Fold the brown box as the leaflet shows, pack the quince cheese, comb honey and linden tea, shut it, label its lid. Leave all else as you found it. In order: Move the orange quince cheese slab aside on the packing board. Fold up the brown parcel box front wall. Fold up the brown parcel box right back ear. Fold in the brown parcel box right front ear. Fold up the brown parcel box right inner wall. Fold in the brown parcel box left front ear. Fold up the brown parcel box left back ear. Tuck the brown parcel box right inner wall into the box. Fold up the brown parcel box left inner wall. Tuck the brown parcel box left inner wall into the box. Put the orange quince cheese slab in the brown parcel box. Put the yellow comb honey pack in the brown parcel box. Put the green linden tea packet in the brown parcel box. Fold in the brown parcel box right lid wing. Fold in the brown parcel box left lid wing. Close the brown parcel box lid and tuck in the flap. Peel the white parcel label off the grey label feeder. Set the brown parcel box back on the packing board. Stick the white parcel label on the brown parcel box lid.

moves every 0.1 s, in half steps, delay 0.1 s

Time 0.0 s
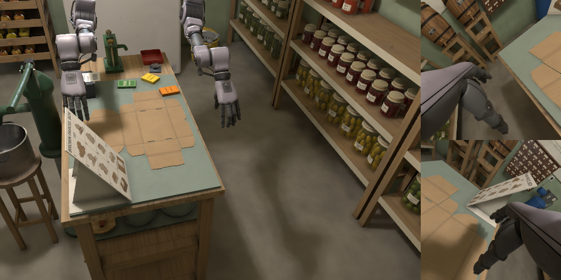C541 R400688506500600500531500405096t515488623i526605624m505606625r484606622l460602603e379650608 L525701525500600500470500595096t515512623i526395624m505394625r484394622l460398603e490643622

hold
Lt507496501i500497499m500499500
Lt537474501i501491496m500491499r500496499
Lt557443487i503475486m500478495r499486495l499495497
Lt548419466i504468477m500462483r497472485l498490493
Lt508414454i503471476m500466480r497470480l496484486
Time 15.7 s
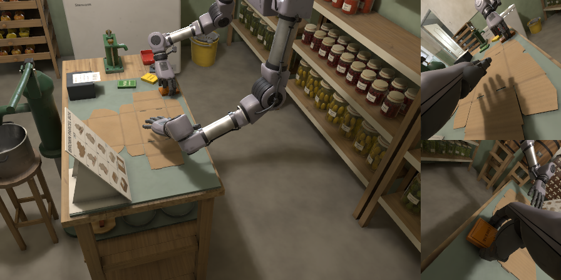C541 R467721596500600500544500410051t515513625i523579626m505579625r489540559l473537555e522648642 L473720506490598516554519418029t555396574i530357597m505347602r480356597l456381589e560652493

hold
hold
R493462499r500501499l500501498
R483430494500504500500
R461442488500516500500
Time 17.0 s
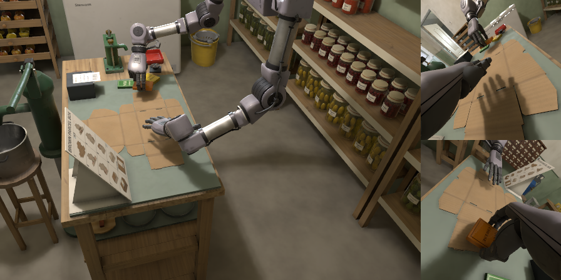C541 R437711586501600500498500400051t515513625i523579626m505579625r488543556l472540550e507647636 L473720506490598516554519418029t555396574i530357597m505347602r480356597l456381589e560652493

R421500476500536503500
R428506478500534503500
R441516482501530501500
R462538487500518500500
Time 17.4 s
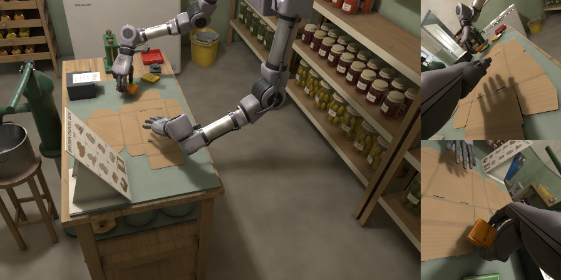C541 R421712581500600500473500404051t515513625i523579626m505579625r488543556l472540550e498645629 L473720506490598516554519418029t555396574i530357597m505347602r480356597l456381589e560652493

R482554496
R497542500
hold
hold
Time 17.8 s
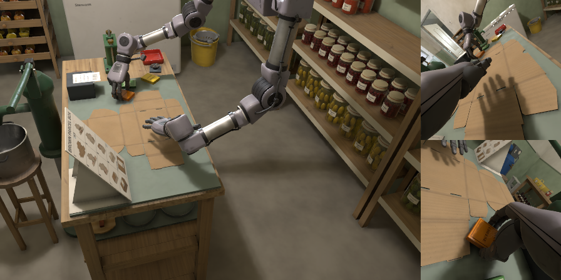C541 R417720580501600500468500405051t515513625i523579626m505579625r488543556l472540550e492643624 L473720506490598516554519418029t555396574i530357597m505347602r480356597l456381589e560652493

R499500501501500501500
hold
R500500500
R500502500
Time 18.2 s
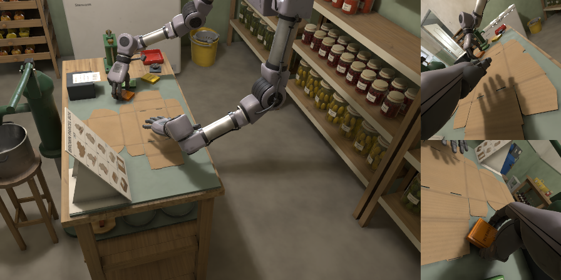C541 R417720580500600501468501405051t515513625i523579626m505579625r488543556l472540550e492643624 L473720506490598516554519418029t555396574i530357597m505347602r480356597l456381589e560652493

R500506500
R500508500
R500508500
R500510500
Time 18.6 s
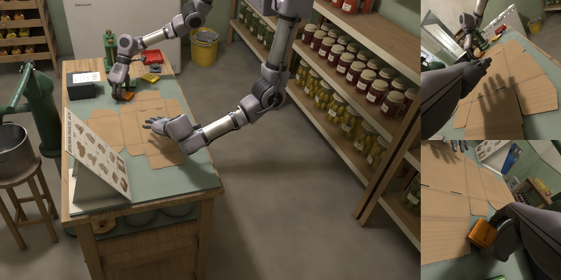C541 R417721580500600500468500405051t515513625i523579626m505579625r488543556l472540550e492643623 L473720506490598516554519418029t555396574i530357597m505347602r480356597l456381589e560652493

R500498500
hold
hold
R500500500
